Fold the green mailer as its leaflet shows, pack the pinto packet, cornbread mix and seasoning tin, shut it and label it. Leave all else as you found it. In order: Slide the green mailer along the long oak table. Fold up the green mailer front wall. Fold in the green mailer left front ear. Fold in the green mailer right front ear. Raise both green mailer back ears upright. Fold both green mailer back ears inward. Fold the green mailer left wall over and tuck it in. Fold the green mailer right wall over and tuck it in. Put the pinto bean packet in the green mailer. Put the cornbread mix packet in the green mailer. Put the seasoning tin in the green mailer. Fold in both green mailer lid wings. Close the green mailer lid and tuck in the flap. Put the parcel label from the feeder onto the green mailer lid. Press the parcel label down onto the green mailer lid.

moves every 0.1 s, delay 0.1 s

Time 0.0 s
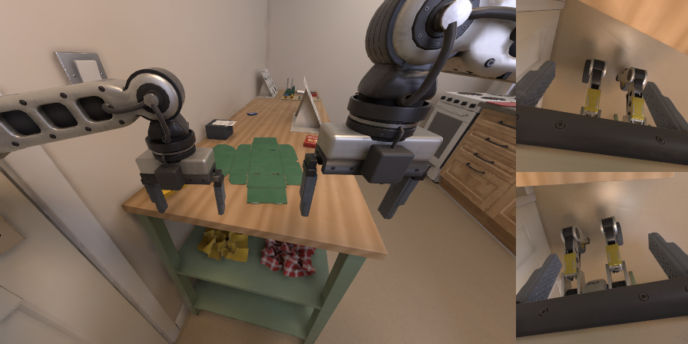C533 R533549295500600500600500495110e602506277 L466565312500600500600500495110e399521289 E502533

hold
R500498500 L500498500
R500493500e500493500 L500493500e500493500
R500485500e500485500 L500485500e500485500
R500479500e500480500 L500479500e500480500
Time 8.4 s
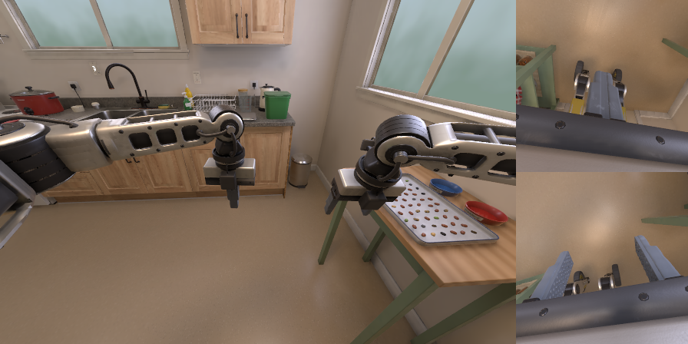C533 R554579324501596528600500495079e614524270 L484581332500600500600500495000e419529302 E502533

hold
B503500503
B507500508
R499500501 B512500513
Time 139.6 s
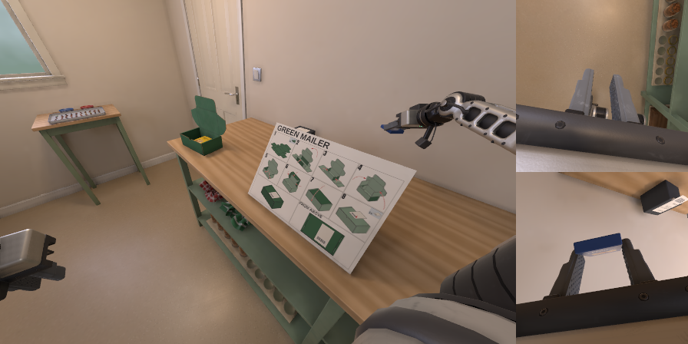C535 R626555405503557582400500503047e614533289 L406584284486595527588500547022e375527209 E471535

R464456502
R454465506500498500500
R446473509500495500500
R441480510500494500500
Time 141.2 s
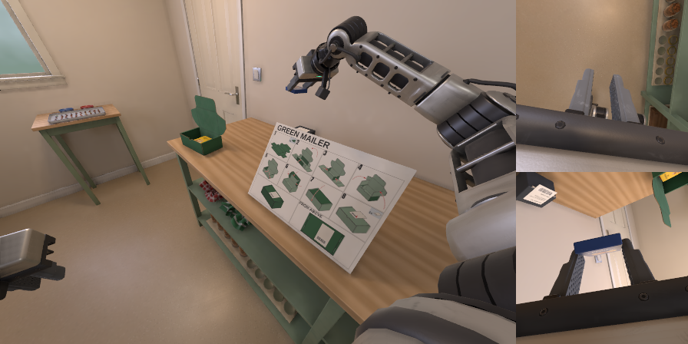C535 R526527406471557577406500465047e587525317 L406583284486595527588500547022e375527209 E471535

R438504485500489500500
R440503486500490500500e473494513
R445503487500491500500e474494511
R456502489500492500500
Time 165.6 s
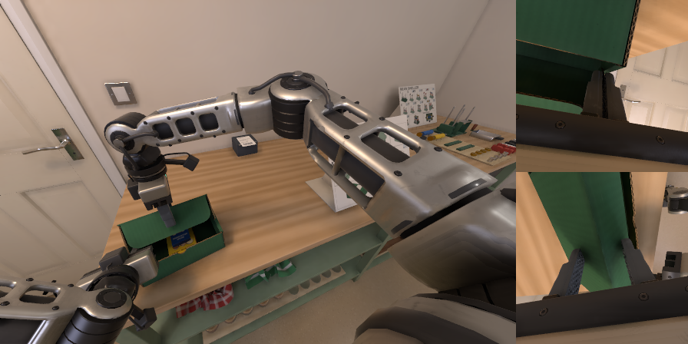C535 R444586321501600499549499413048e515519321 L424599307457551575413501450003e397521254 E471535

hold
hold
L501500498
L506496490
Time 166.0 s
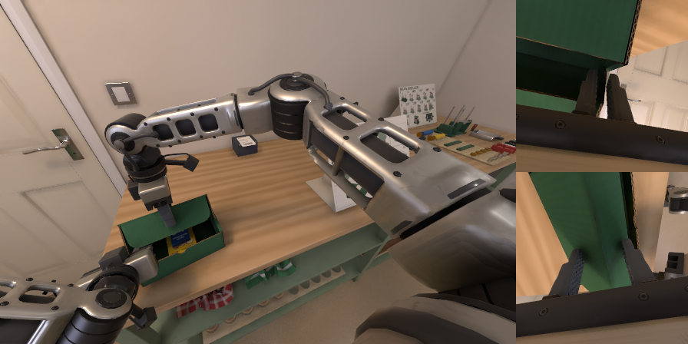C535 R444586321500600499549499413048e515519321 L424598307457550575413501450014e397522254 E471535

L510491482
L506490478497498498500
L498491476492495495500e493486487
L482495477485491490500e478483466
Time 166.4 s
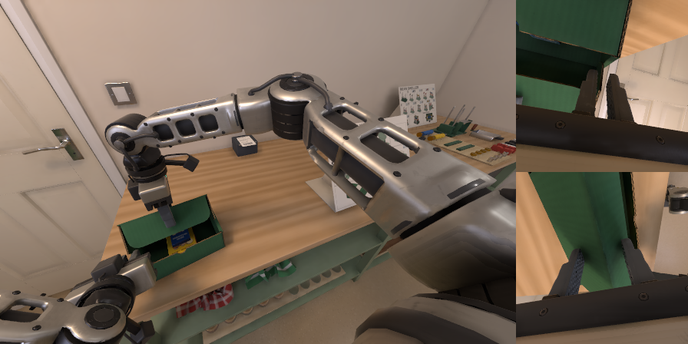C535 R444586321500600499549499413048e515519321 L427595299457554573415501448014e395518251 E471535

L470499480479488486500e464492446
L471500484481489486500e470501449
L479500488486492489500e483500465
L489500494493495494500
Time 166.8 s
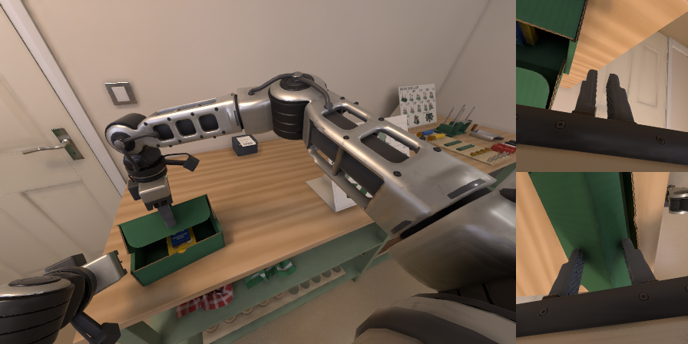C535 R445586321500600499549499413048e516519321 L416594290460578548424501435014e383516231 E471535

hold
L500500500499500500500
hold
L500500501
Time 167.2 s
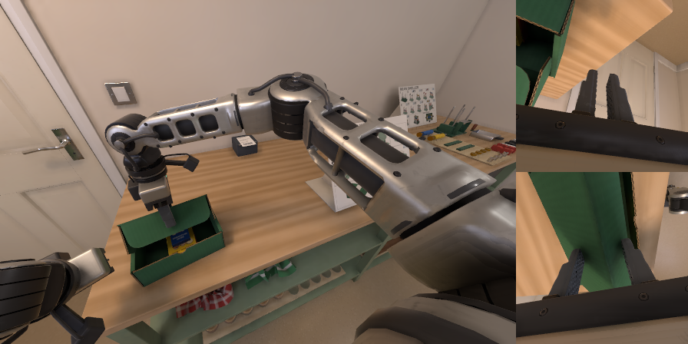C535 R444586321500600499549499413048e515519321 L414594289461581543426501433014e382516230 E471535

hold
hold
R502507499506500503500
R503512496512500507500
R504513495515500508500
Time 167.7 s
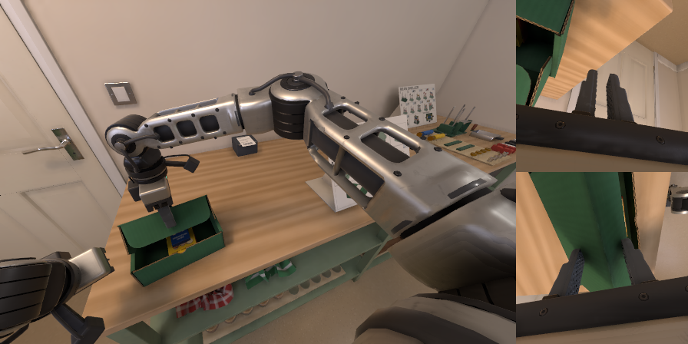C535 R445587320497600505549506413048e518518322 L414594289461581544426500433014e382516230 E471535

R504513495514500508500e506488499
R504514495514501508500
R503514496514501508500
R503514497513500508500
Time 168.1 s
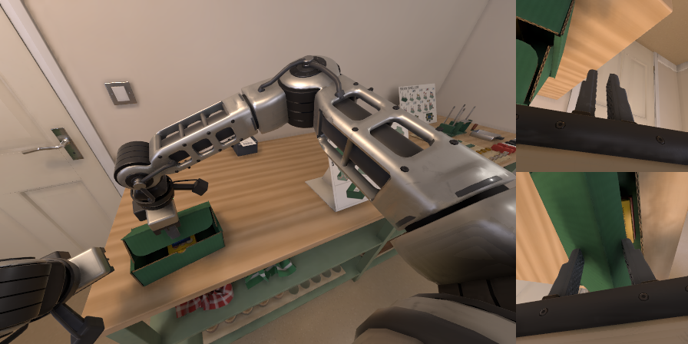C535 R446592318485595527546531417049e519513321 L414593289461581544426500433014e382516230 E471535

R503513497511500506500
R502509498501499500500
R503503499490499493500
R502500499485499490500
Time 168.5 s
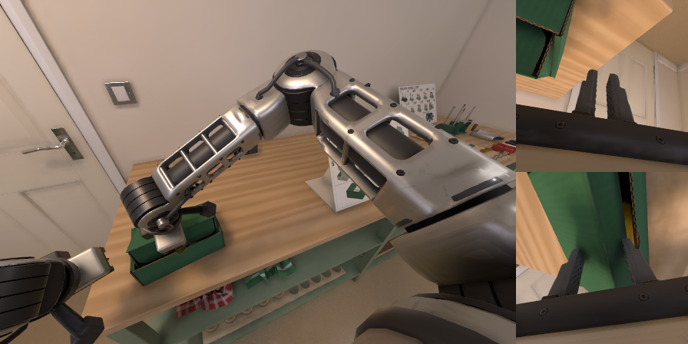C535 R447596316480592535545540420049e519513321 L414593289461581544426500433014e382516230 E471535

R502501499484500490513
R503502496484500490500
R505503493484500491525
R505504491486499493500
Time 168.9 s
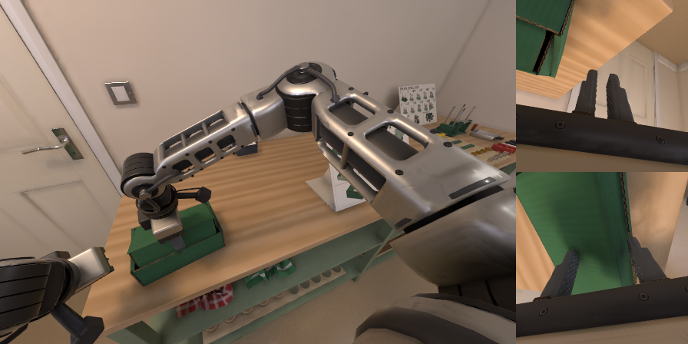C535 R449596315493599513549514414075e519518322 L414593289461581543426500433014e382516230 E471535

R505506491489500494500
R503508493494500496500
R501509496
R501510497
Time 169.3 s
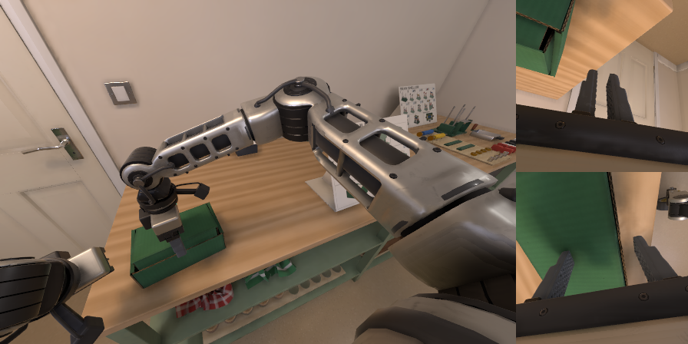C535 R450599312500600501550501413076e518521322 L414593289461581543426500433014e382516230 E471535

R501510497
R500508498
R500506499
hold
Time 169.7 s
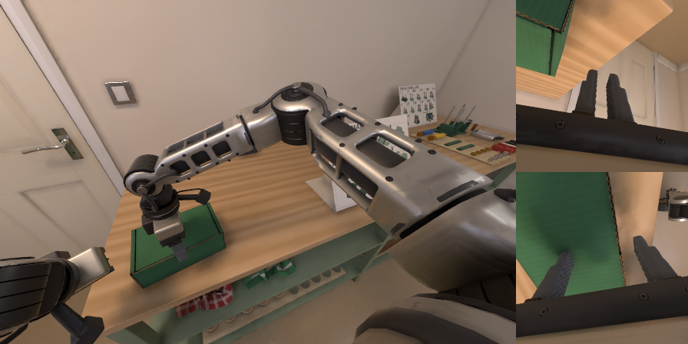C535 R450602312500600501550501413076e517523323 L414593289461581544426500433014e382516230 E471535

hold
hold
R500489499 L488498499503496498500
R500478500499498500500 L474496497507492494503e484516462
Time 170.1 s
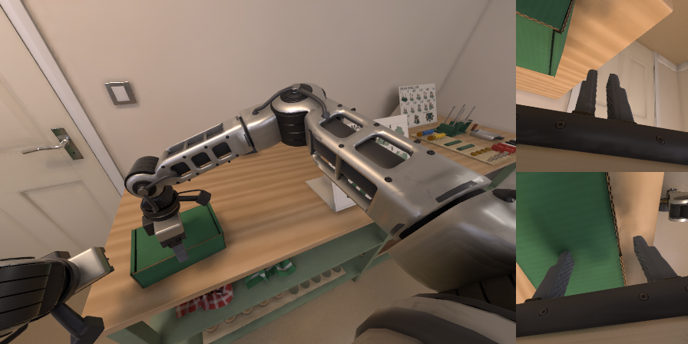C535 R450601311500600500550500413076e518522322 L412593289461581544428502431014e381516227 E471535

R497474504498491502500 L459494494511487490500
R495478508498483503500 L447493492513483488500
R494484514498475506500 L441492492514482486500
R492490517498469508485 L439491491515481484504
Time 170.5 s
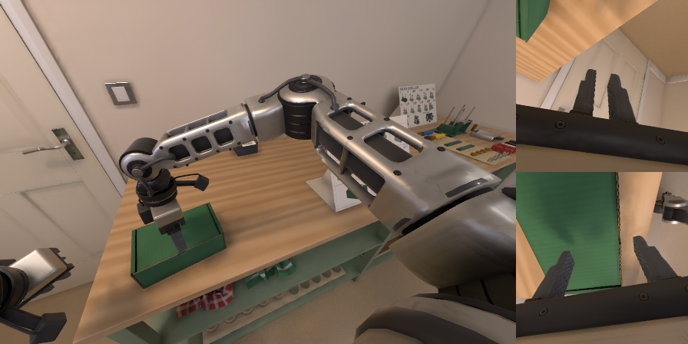C535 R449592314496600498565501424076e522520324 L394591287464579549445524420017e375525199 E471535

R492494518499466508500 L438491491515480484500
R492494518500466509479 L438491491514481484500
R492493518500467510500e509508504 L439492491514482483500
R492493518501467510484e507508503 L439491491514482482504
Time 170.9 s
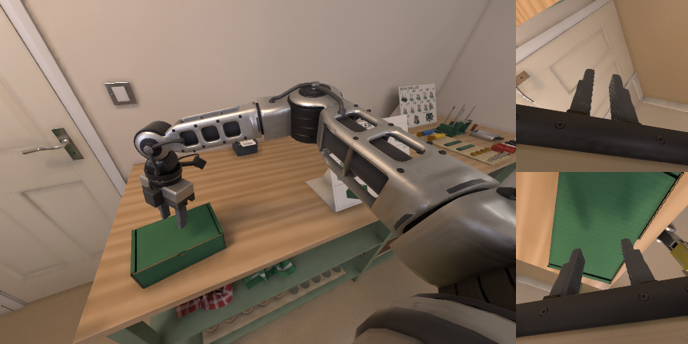C535 R446589322485599492593511465044e526525326 L367587283469576557479553418021e378532180 E471535

R492493518503466511500e505509503 L438490491513482482500
R492494518504467512483e506508502 L439491492512482481500
R492494518504468512500 L441492492512482481500e498500505
R493493516504470511489 L445492492511484482503e497496510
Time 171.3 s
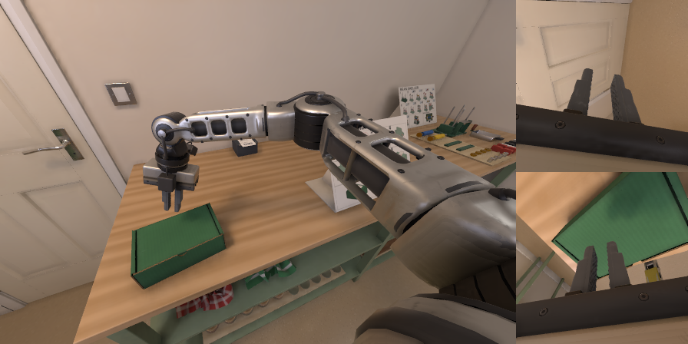C535 R442585330474596486595528514011e527527327 L340582279474573563518568429025e379532178 E471536

R494494513504476509500 L456493494509487486500
R496497509504483507500 L469496496506491490500
R498499504502491504500 L484497498503495495500
hold
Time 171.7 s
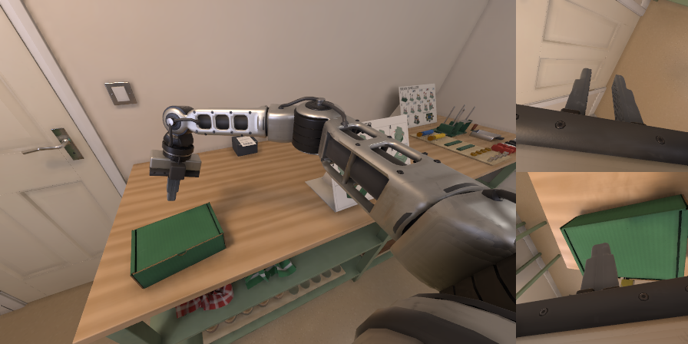C535 R440584335468593482581537545000e528531327 L322580277476570568543570443028e378531182 E471535

L500500500500500500500
hold
hold
hold
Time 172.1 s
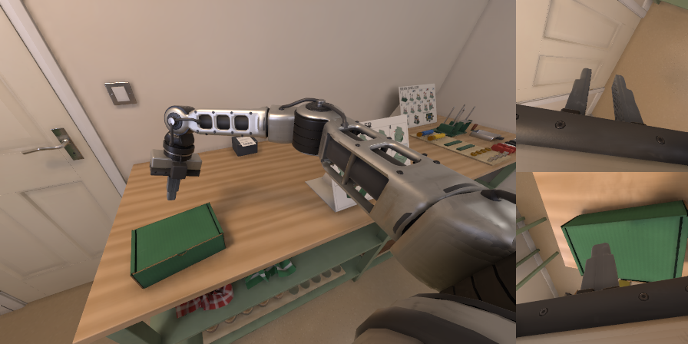C535 R440584335467593481581538546000e528531327 L322580277476570568543570443028e378531182 E471535

L500500501501500500500
L497501501503499501500
L493503501506497502500
L490504500508496502500
L485504498510494504500
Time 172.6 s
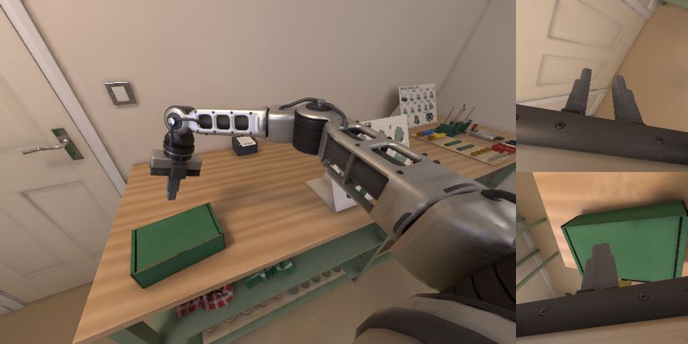C535 R440584335467593481581538546000e528531327 L320581277473565571543574449028e378532181 E471535

L479504493512491506500
L473505487513488507500
L468505479512485509500
L465505471510482510500
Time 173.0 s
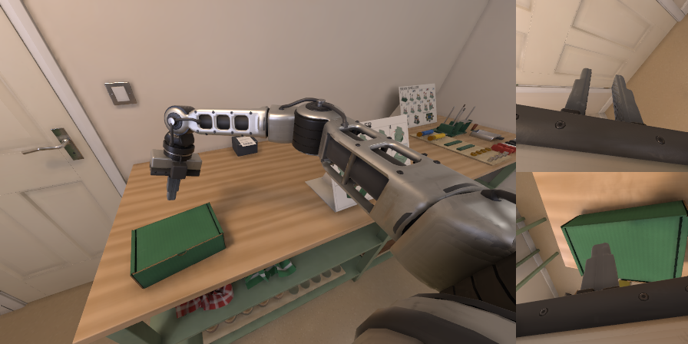C535 R440584335467593481581538546000e528531327 L308583272453546576541587473028e379535179 E471535

L464505461508480511500
L464506453506478513500
L466506446503476513500
L470505442500476512500
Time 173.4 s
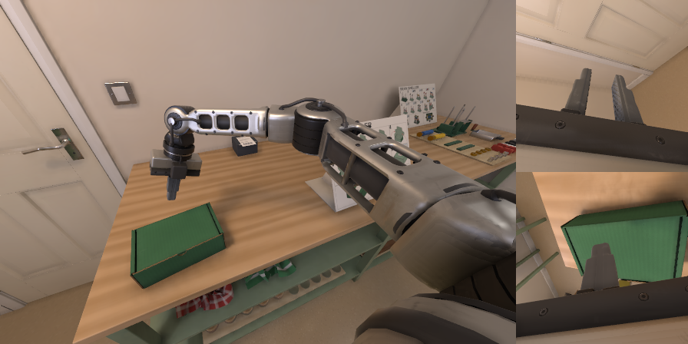C535 R440584335467593481581538546000e528531327 L292586252424528559530595494028e380536175 E471535

L476504442498478511500
L482503446497480509500
L487502453497483508500
L492500464497487506500
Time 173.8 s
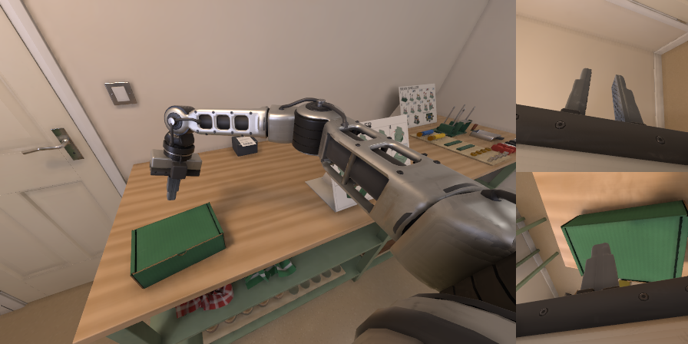C535 R440584335467593481581538546000e528531327 L284587230408518535518598497028e381537173 E471535

L496500477498492504500
L498500490499496502500
L499500497
hold
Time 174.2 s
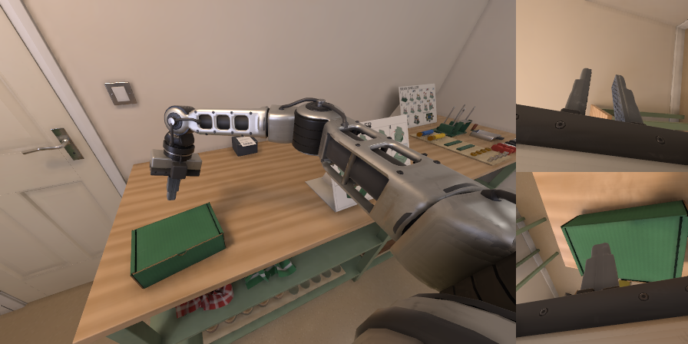C535 R440584335467593481581538546000e528531327 L282587222404514524513599496028e381537172 E471535

hold
hold
B500500498
B500500494
B500500487
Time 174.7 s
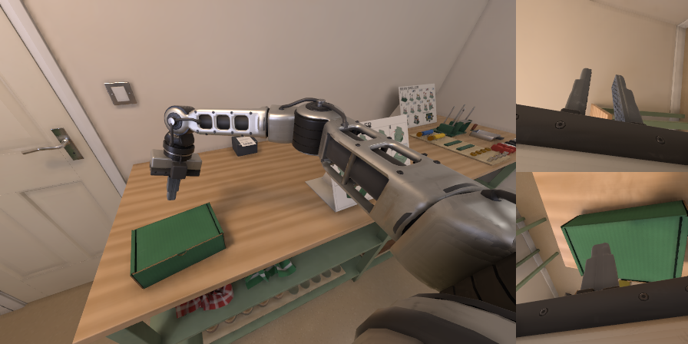C535 R440584335467593481581538546000e528531327 L282587222404514524513599496028e381537172 E471535

B501500479
R501500501 L501500502 B501500471
B501500464
B501500458
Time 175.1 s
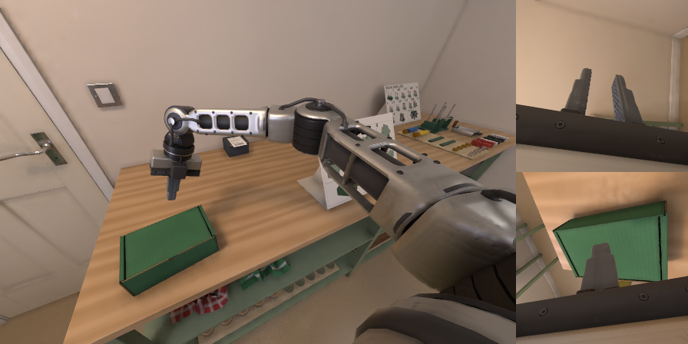C535 R440584335467593481581538546000e528531327 L282587222404514524513599496028e381537172 E471535

B502500453
L500500501 B502500447
R500500501 B502500441
B502500436
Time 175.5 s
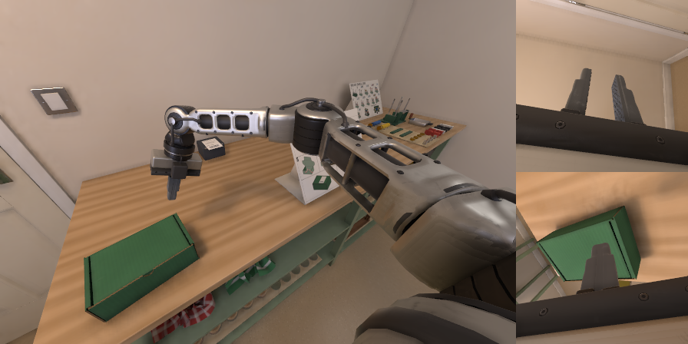C535 R440584336467593481581538546000e528531327 L282587222404514524513599496028e381537172 E471535

B502500432
L500500501500501500500 B502500428
R501500500 B503500425
B503500422
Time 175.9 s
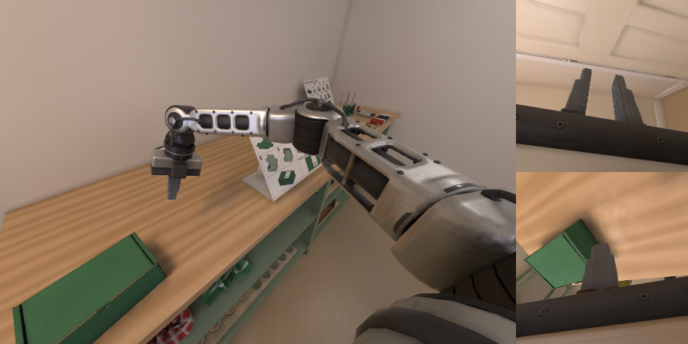C535 R440584336467593481581538546000e531531326 L282587223404514525513599496028e380537176 E471535

B502499420
B502499419
B503500419
B503500418
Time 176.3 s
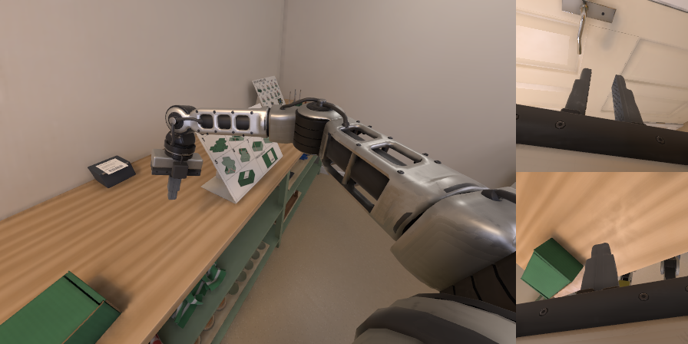C535 R440583336467593481581538546000e531531326 L282587223404514525513599496028e379537176 E471535

B503500418
B502500420
B502500422
B502500424
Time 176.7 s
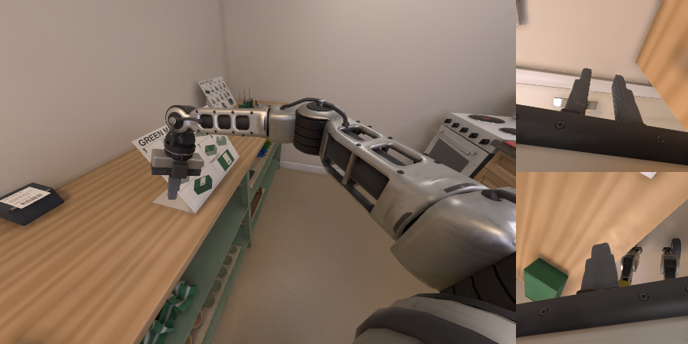C535 R440584336467593481581538545000e531531326 L282587223404514525513599496028e380537176 E471536

B503500427
B503500431
B502500436
B502499440
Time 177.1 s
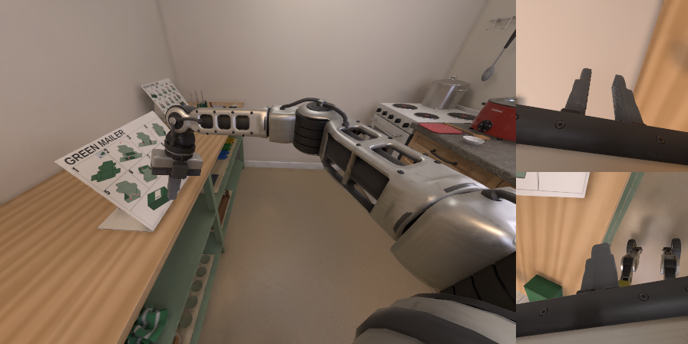C535 R440584336467593481581538545000e531531326 L282587223404514525513599496028e380537175 E471535

B502499445
L500500500 B501500451
R499500500 L500500499 B501500457
B501500464
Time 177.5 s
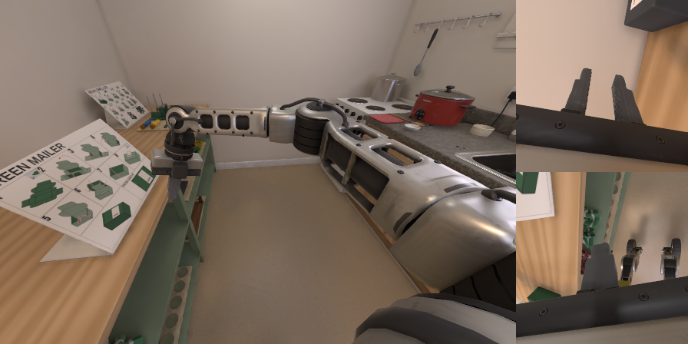C535 R440584336467593481581538545000e530531327 L282587222404514525513599496028e380537174 E471536

L500500499 B501500470
B501500477
R499500499 B501500484
L500500498500499500500 B500500492
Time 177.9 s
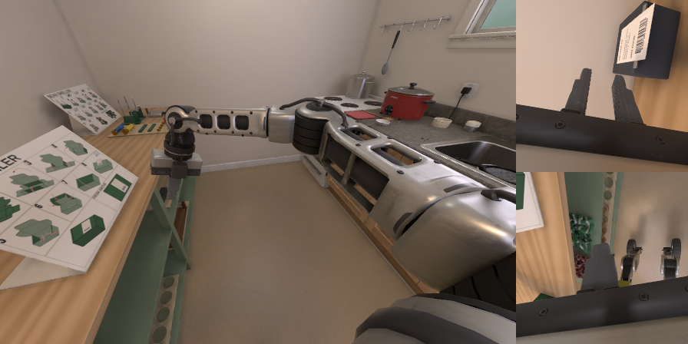C535 R440583336467593481581538546000e528531327 L282587222404514525513599496028e381537172 E471535

hold
L500500499
hold
hold
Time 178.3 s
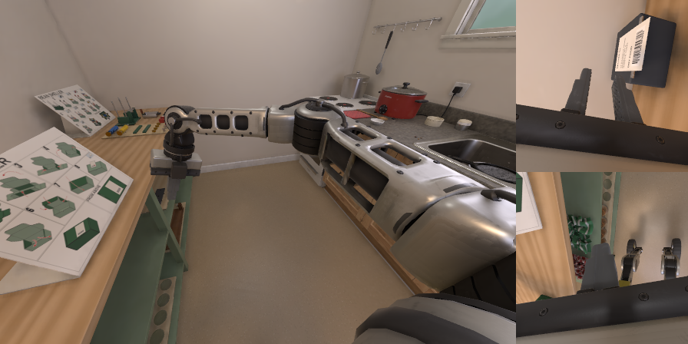C535 R440584335467593481581538546000e528531327 L282587222404514524513599497028e381537172 E471535

L500508504500501501500
L499517509501501502500
L498523512501502503500
L498526513501502503500
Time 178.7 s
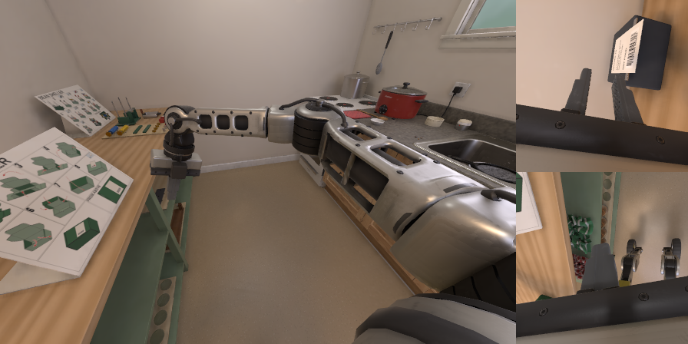C535 R440584335467593481581538546000e528531327 L282592224404511525511599497028e379540179 E471535

L497524512501502503500
L495520511
L490512508500501501500
L486505506
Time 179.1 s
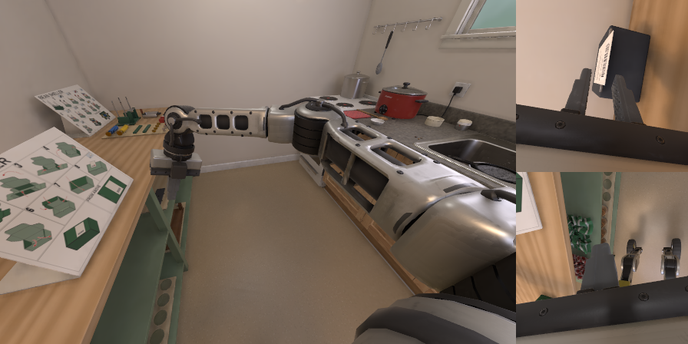C535 R440584335467593481581538546000e528531327 L280601230404508529507600498028e377546190 E471535

L484502505
L485501504
L492501502
hold
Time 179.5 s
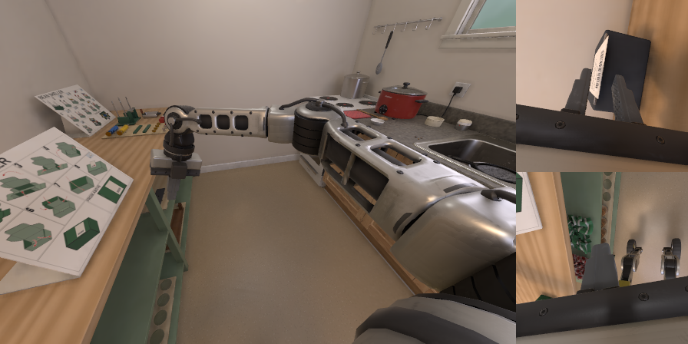C535 R440584335467593481581538546000e528531327 L274602232405507529507600498028e377551197 E471535

L500499500
hold
L500500500
L500500500500500500472
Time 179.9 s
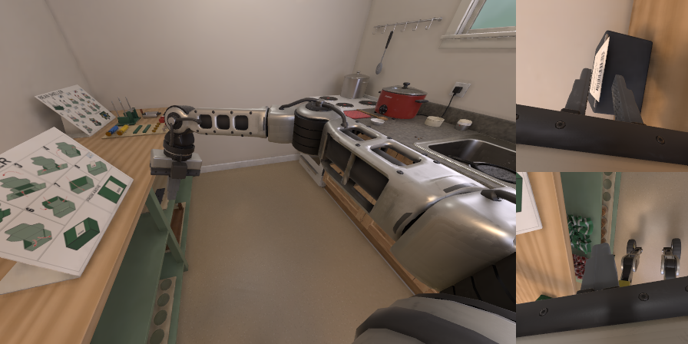C535 R440584335467593481581538546000e528531327 L274602232405507529507600498028e377550197 E471535

hold
hold
hold
hold
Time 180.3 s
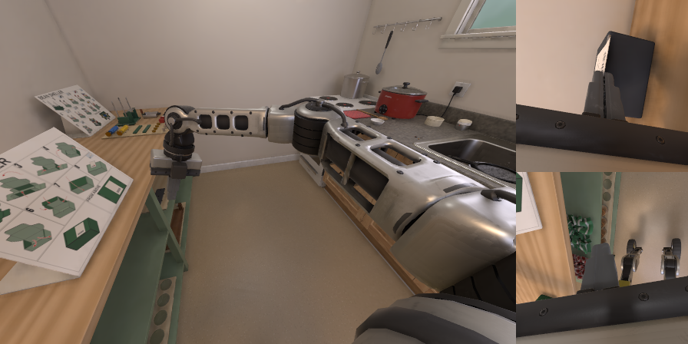C535 R440584335467593481581538546000e527531327 L273601232404506529506600498000e377550197 E471535

hold
L499495500
L498487499
L497479499500500500500
L497477499
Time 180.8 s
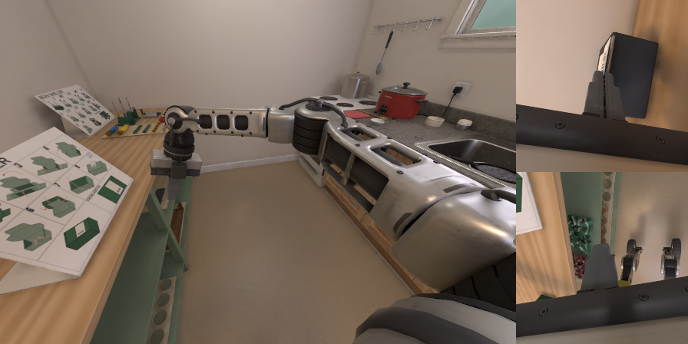C535 R440584335467593481581538546000e528531327 L273597232405507529507600498000e376547193 E471535

L499474500
L503473503500501500500
L519480512500503500500
L536488521500505500500
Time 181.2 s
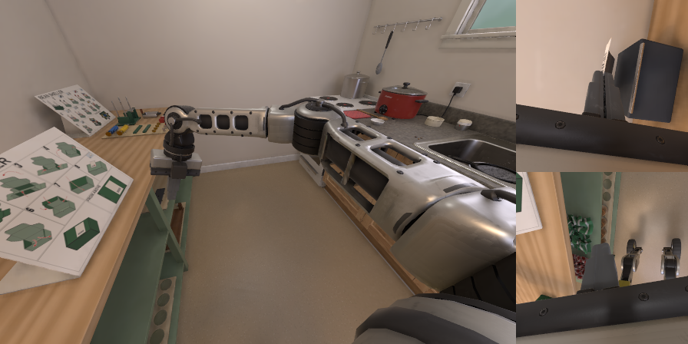C535 R440584335467593481581538546000e528531327 L274587232405507530507600498000e377540184 E471535

L546493526500507500500
L549495528500508501500
L550496528500508501500
L551496528500507500500
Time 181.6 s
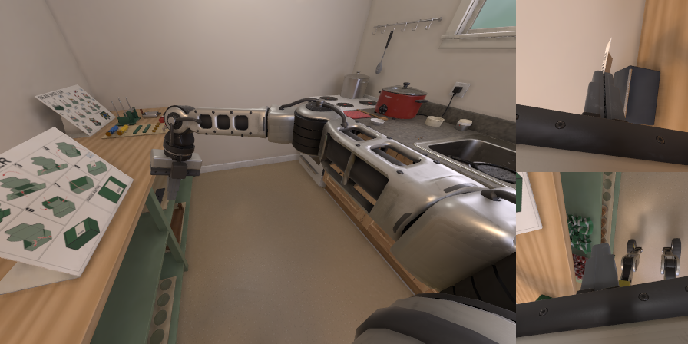C535 R440584335467593481581538546000e528531327 L295584244408507539506600497000e380537174 E471535

L550496528500507500500
L547496526500507500500
L538498521500506500500
L526499515500504500500
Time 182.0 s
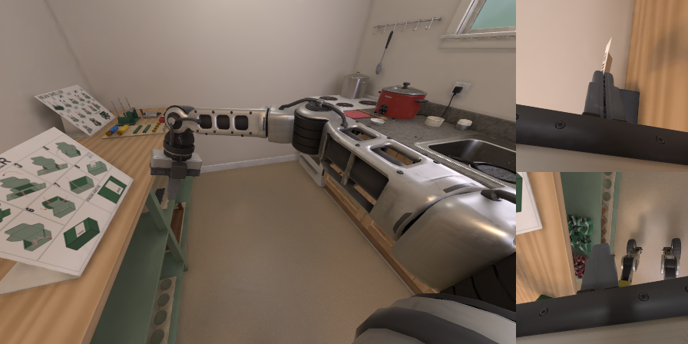C535 R440584335467593481581538546000e527531327 L316582255413507548506600496000e381537172 E471535

L513499508
L504500503
hold
hold
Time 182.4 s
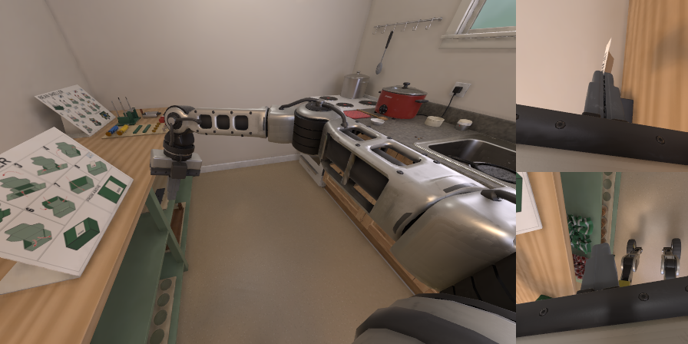C535 R440584335467593481581538546000e528531327 L321581258414507550506600496000e381537172 E471535

hold
hold
B500500502
B500500507
B499500513
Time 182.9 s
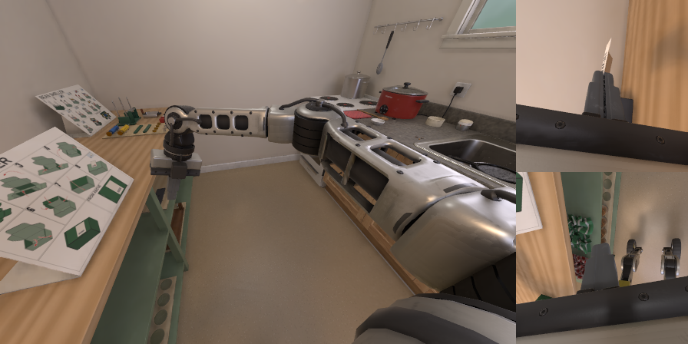C535 R440584335467593481581538546000e528531327 L321581258414507550506600496000e381537173 E471535

B499500520
L500500499 B499500528
R499500499 L500500499 B499500535
L500500499 B499500541
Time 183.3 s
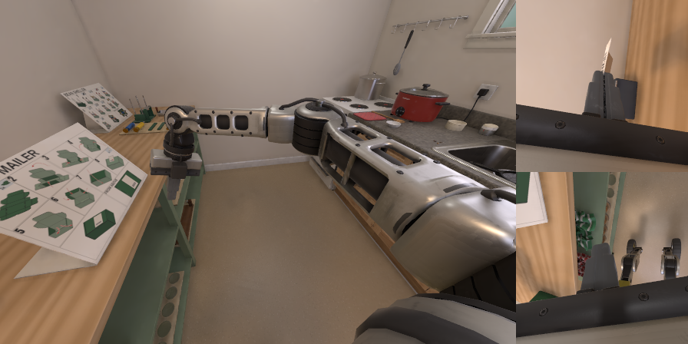C535 R440584335467593481581538546000e527531327 L321581258414507550506600496000e381537172 E471535

L500500499 B499500547
L500500499 B498500552
B498500557
B498500563
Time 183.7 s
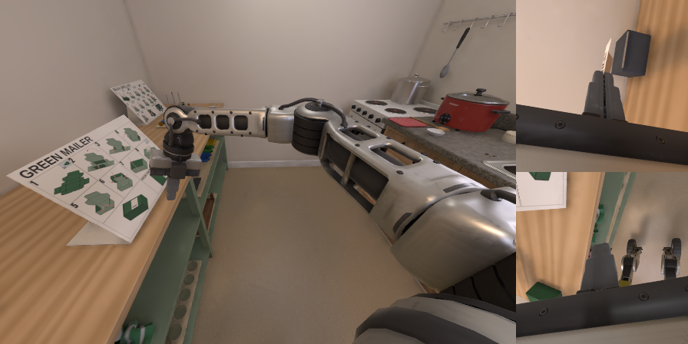C535 R440584335467593481581538546000e527531327 L321581258414507550506600496000e381537172 E471535

R499500500 B498500567
B498500571
L500500499 B498500574
B498499577
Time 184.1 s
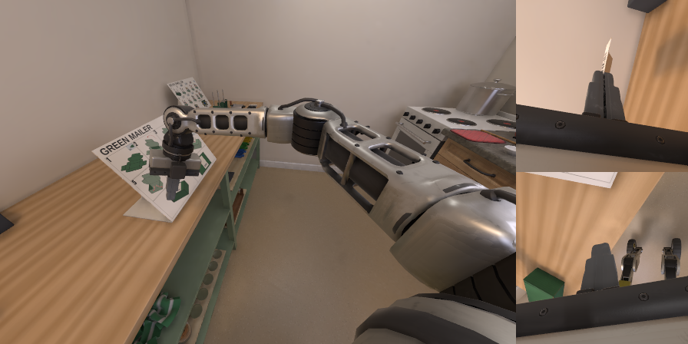C535 R439584335467593481581538546000e527531327 L321581257414507550506600496000e382537171 E471535

B497499579
B497500581
B497500582
B498500582
